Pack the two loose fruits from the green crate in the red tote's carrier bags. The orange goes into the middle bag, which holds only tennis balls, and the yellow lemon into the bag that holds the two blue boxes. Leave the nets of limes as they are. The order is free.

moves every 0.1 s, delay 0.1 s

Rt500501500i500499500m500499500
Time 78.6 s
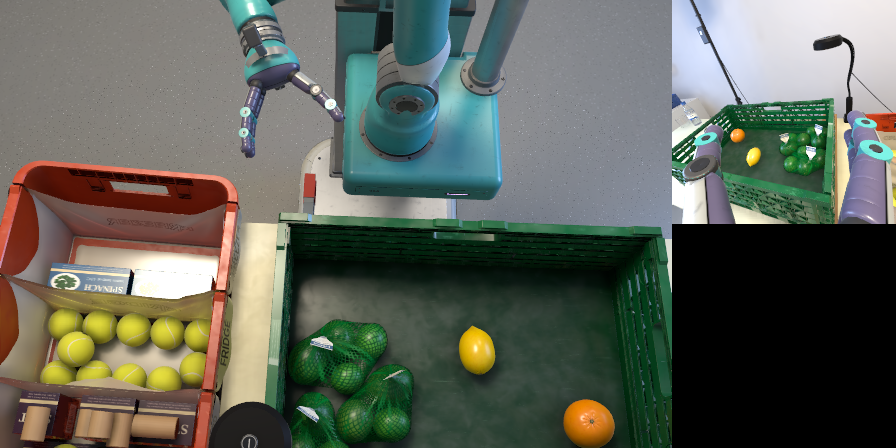C568 R486688359531507405406519471106t500437622i510562623m490562623e528657408

R503502498501500500500t500509500i500491500m500491500
R507504494504499501500t500512500i500488500m500488500
R512508489507498503500t500511499i500489499m500489499
R517511485510498504500t500502500i500499500m500499500
R523515481513498504500t500512502i500492502m500492502
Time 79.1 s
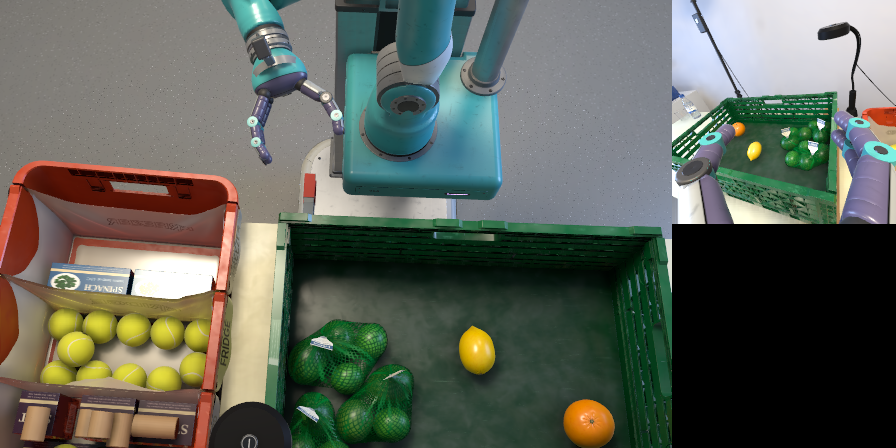C568 R489690356532513406406519471088t500448623i510551623m490551623e531657408

R528518478516497505500t500500499i500499500m500499500
R531521476517497506500t500500499
R533521475517497507500t500502500i500497500m500497500
R533521476516497506500t500517500i500487500m500487500
R533522476515497506500t500505500i500497500m500497500
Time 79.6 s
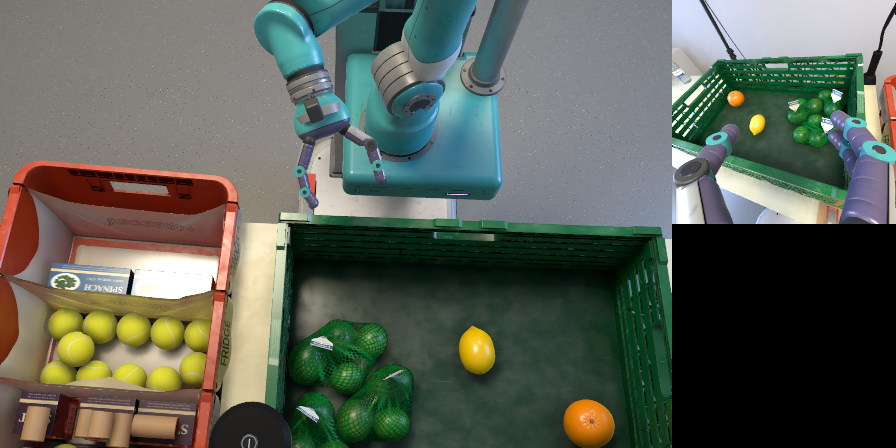C568 R506702343534544417406517471079t500453623i510546624m490546624e544658413

R533522477514498506500t500494499i500505499m500505499
R534523478513498505500
R534523478512498504500
R534524478511498504500
R535525478511499504500
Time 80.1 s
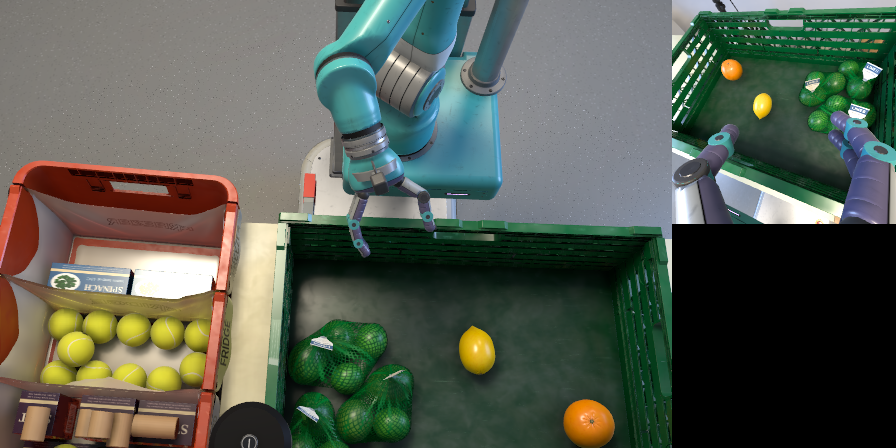C568 R523715331532565432406516471083t500451622i510548623m490548623e541659422

R536527479510499503500
R535528479510499503500
R535529479510500502500
R534530479510501502500
R533532480509501503500
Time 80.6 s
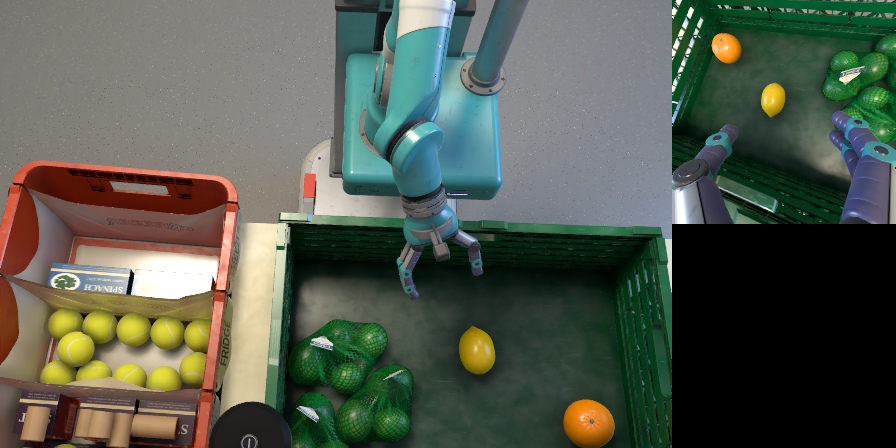C568 R542730320529579446405516474084t500451622i510548623m490548623e531657412

R531533481509502503500
R528535481509503503500
R523535483508503504500
R517533486507503504500
R511528490506503503500
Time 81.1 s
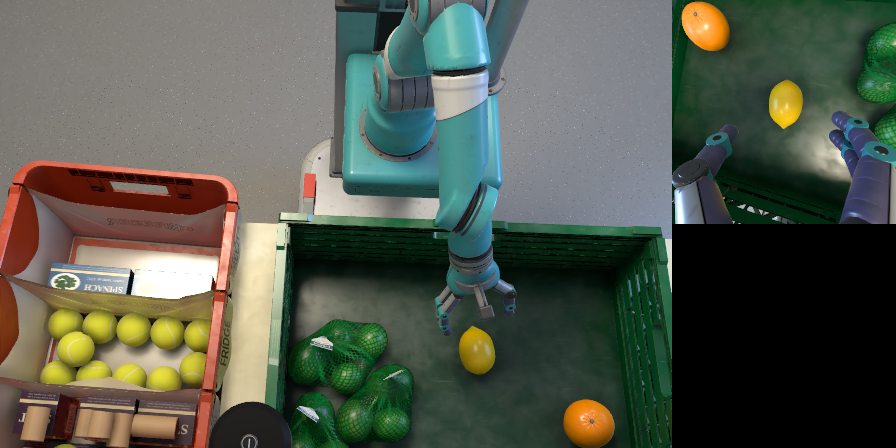C568 R556748310521589458403513481084t500451622i510548623m490548623e534659389

R506521493504503503500
R503513496
R501506499501500501500
hold
hold
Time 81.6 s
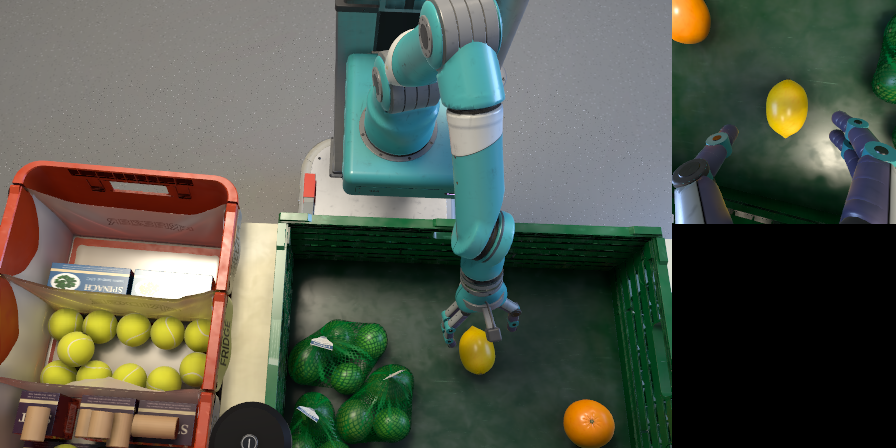C568 R559756308516591463402511484084t500451622i510548623m490548623e538663379

R500500500
R501505499500501500500
R502511498499502501500t500503500i500496500m500496500
R503520495499502502500t500507500
R504527494499501503500t500504500i500497500m500497500
R503530492t500503500i500496500m500496500
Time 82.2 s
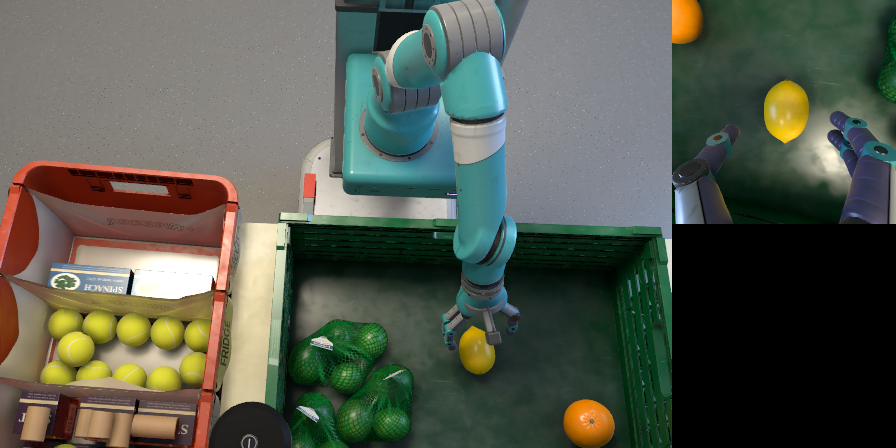C568 R559761307514591462401509486078t500453622i510546623m490546623e539665375

R501528492499500502500i500495500m500495500
R501522493t500502500
R502514496499499501500t500502500
R501507498i500498500m500498500
Rt500508500i500493500m500493500
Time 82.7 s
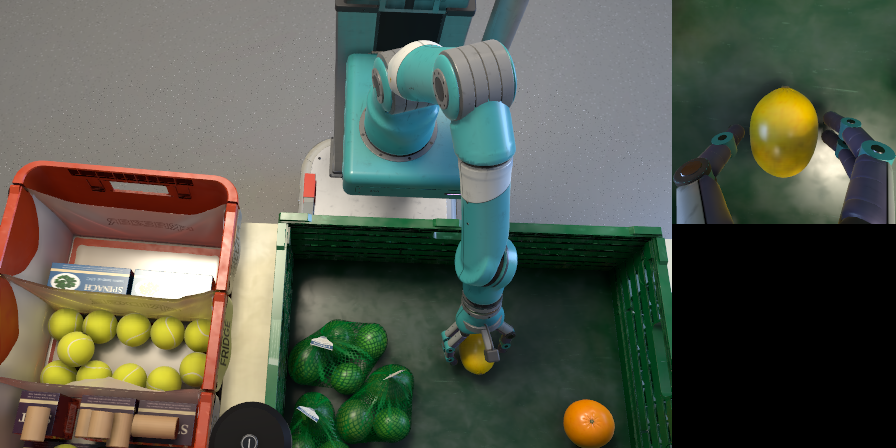C568 R560773303511591461401506486070t500457622i510541623m490541623e543671366

Rt500501500i500498500m500498500
Rt500507500i500494500m500494500
Rt500502500i500495500m500495500
Ri500495500m500495500
Rt500503500i500495500m500495500
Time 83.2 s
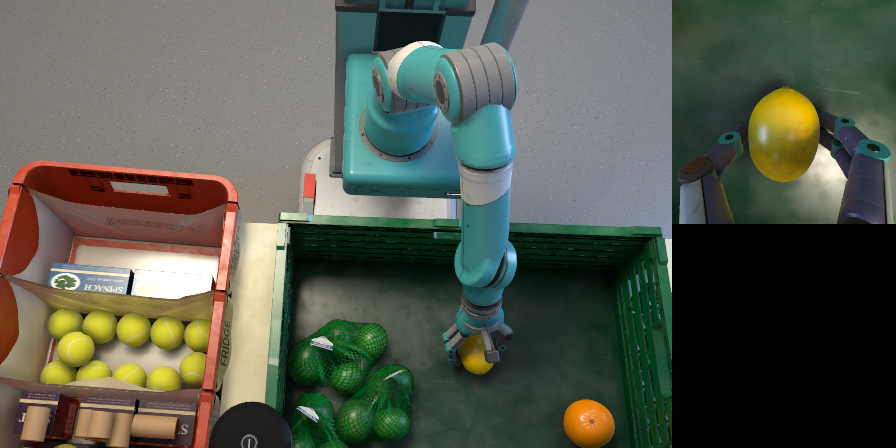C568 R560774303511591461401505485057t500463622i510535623m490535623e543671365

Rt500504500i500495500m500495500
Rt500505500i500495500m500495500
Rt500499500i500500499m500499500
Rt500507499i500495499m500495499
Rt500515497i500489498m500490498
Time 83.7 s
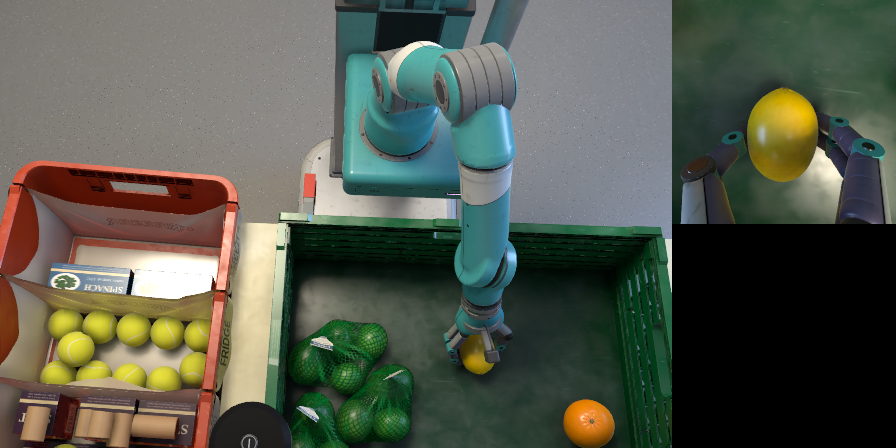C568 R560774303511591461401505485051t500465622i510531623m490530623e543671365

Rt500521495i500485497m500486497
Rt500519496
Rt500519496i500483497m500484497
hold
hold
R500494501
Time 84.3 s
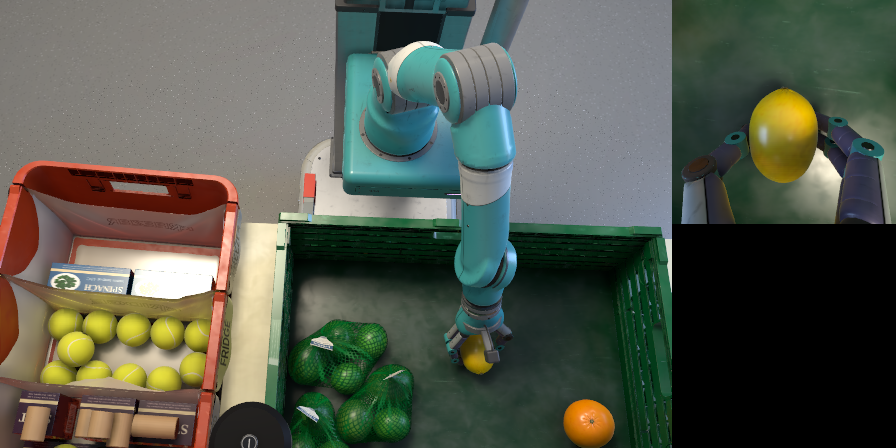C568 R560774303511591461401505485045t500468622i510529623m490528623e543671365

R499488502498501499500
R499481503496501499500
R498474504495501498500
R495468505494502498500
R490464506493502498500
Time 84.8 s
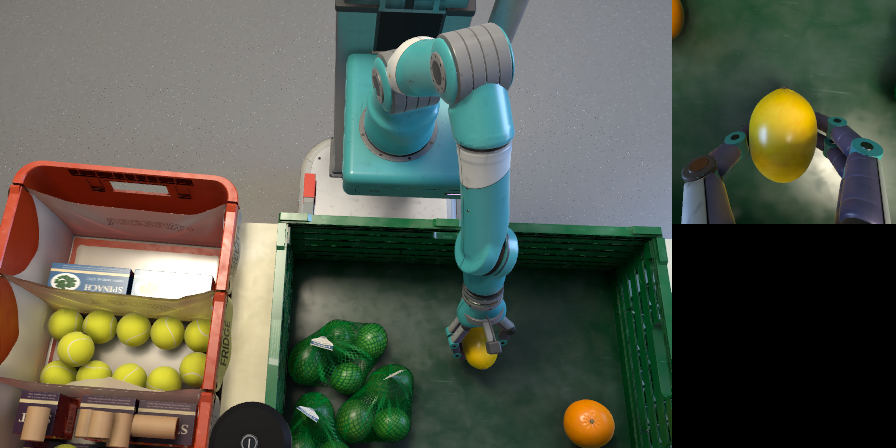C568 R560766304512589456401506486045t500468622i510528623m490527623e541667371

R486466507493503499500
R483472506494503499500
R484480505495503500500
R487486503497502500500
R492492502
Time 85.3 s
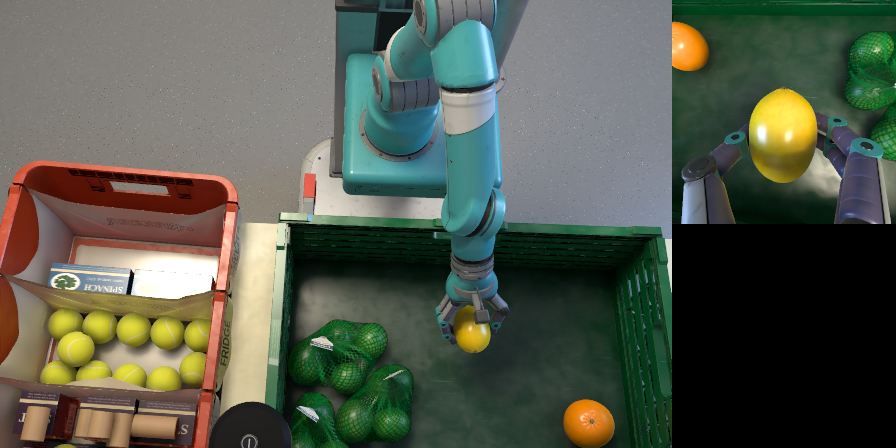C568 R553751307511583445401507490045t500468622i510528623m490527623e536660386

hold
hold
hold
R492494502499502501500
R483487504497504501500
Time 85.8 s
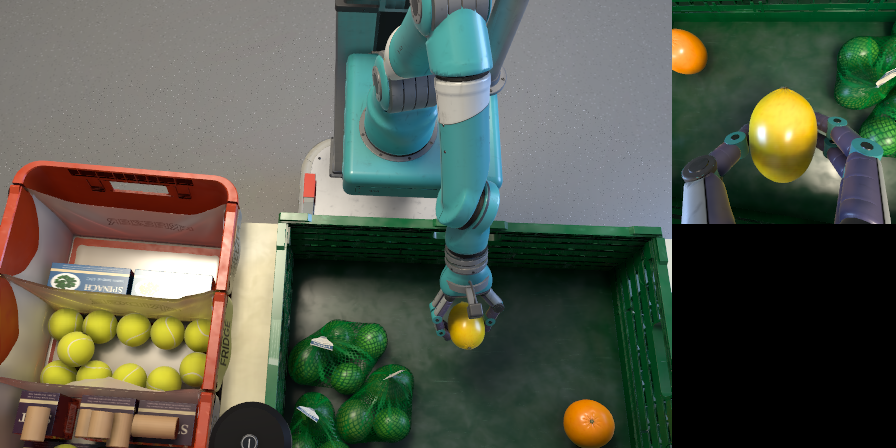C568 R551749307511582444401507491045t500468622i510528623m490527623e535660388

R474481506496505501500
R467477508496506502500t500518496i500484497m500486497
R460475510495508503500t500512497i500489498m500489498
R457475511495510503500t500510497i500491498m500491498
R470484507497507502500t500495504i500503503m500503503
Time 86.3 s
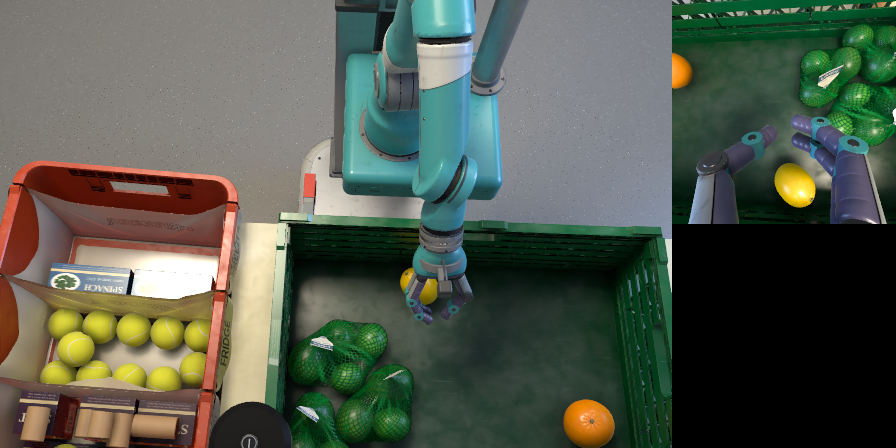C568 R539740310504579439400505499012t500487618i510513620m490513620e531657401

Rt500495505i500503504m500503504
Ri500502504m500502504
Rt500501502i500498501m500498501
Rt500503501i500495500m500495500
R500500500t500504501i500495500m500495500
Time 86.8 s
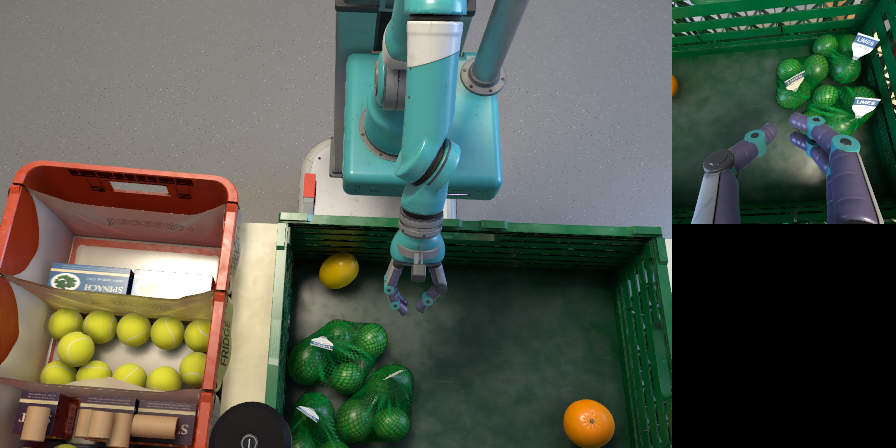C568 R529734313498577436400503507009t500487622i510511623m490511623e531657405

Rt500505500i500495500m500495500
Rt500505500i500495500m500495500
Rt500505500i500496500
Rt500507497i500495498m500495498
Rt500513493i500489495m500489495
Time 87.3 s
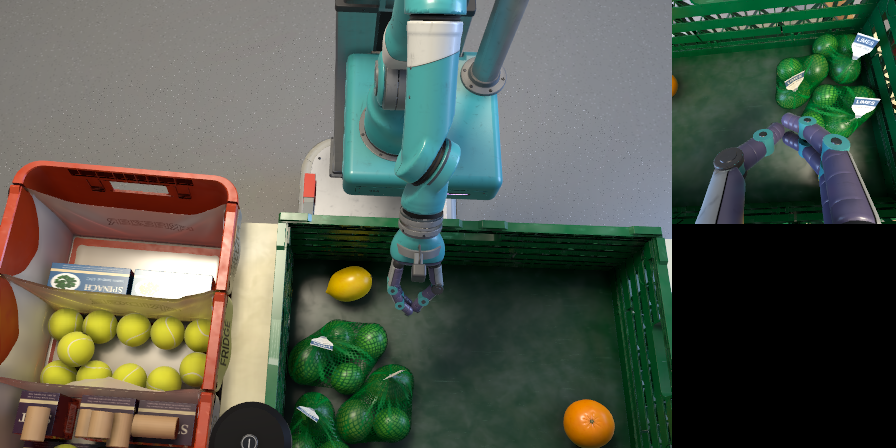C568 R529734313498577436400502507000t500494622i510504623m490504623e531657405

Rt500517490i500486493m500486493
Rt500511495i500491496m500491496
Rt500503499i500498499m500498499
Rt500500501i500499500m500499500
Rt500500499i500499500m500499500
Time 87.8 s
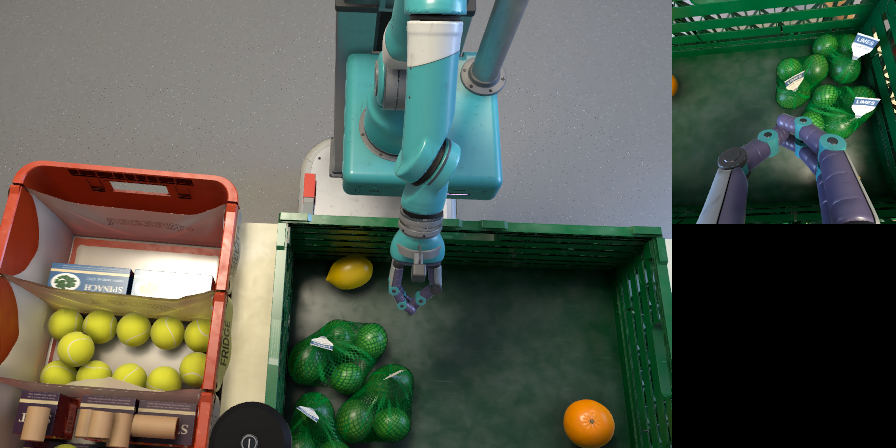C568 R529734313498577436400502507000t500497621i510502622m490502622e531657405

Rt500500499i500499500m500499500
Rt500501499
Rt500502499
R499500501t500500501i500501500m500501500
R497502503503499501500t500481506i500520505m500520505
R494503505505499502500t500462506i500539505m500539505
R491505507508499503500t500451501i500553499m500553499
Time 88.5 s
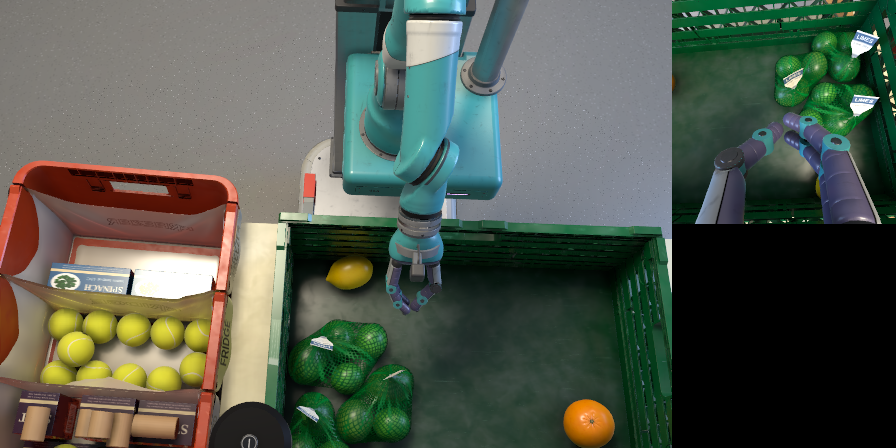C568 R528735313498578437400502506000t500492623i510506624m490506624e531657405

R488506510511498504500t500461495
R485508513513497505500t500476494
R483509515515496505500i500510497m500510497
R482510516516495505500
R482511515516495504500
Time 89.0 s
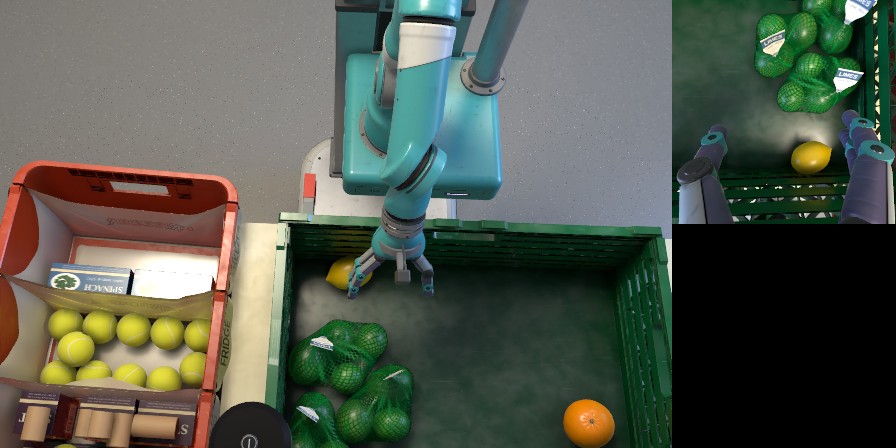C568 R521739321494590456400493500104t500440622i510559624m490559624e531657403

R483512515517495503500
R483512515517495502500
R484513515517495501500
R486515515517496500500t500501500
R488516513517497500500
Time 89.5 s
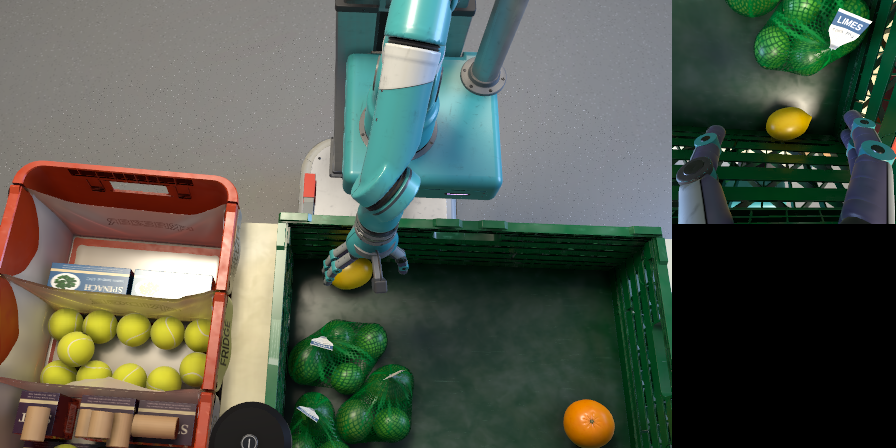C568 R513745329493598482401491489106t500439622i510559624m490559624e528658395

R490516511516497499500
R493516509514498498500
R496514506512499498500
R498511504509500499500
R499508502505500499500
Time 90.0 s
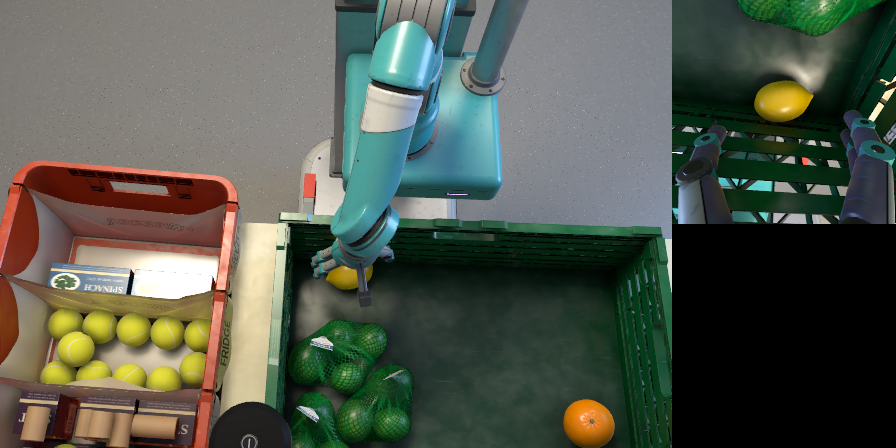C568 R508754335497599511402499482105t500440622i510559624m490559624e524661383

R500504501502500499500
hold
hold
R501501499502501502500
R502505498503501504500
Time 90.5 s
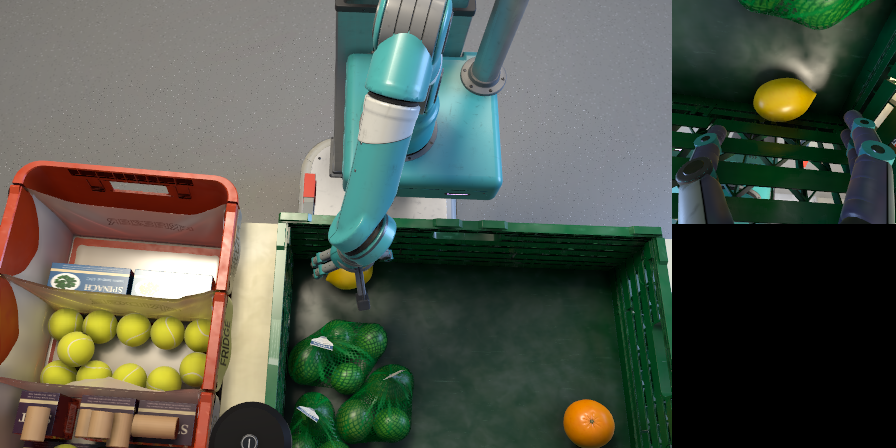C568 R508756335497599514402500482105t500440622i510559624m490559624e523663380

R503517499504499504500
R502528501504496502500t500503500i500497499m500497499
R499534503502494499500t500505502i500497501m500497501
R497534504499493497500t500503500i500498500m500498500
R496526504498493497500t500502501i500498501m500498501
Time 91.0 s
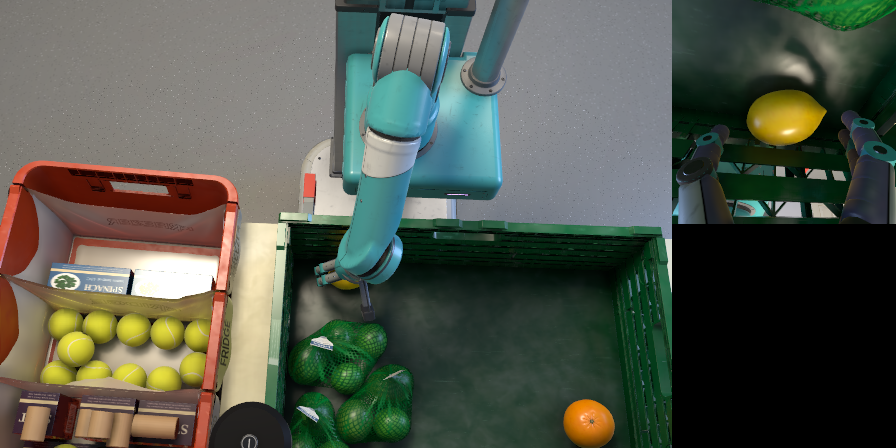C568 R509766336493598519402498478101t500442623i510557623m490557623e523666372

R498517503498495498500t500508502i500493502m500493502
R499508501t500501500i500500499m500500499
Rt500507501i500495501m500495501
Rt500497498i500501498m500501498
Rt500501500i500499500m500499500
Rt500498499i500501499m500501499
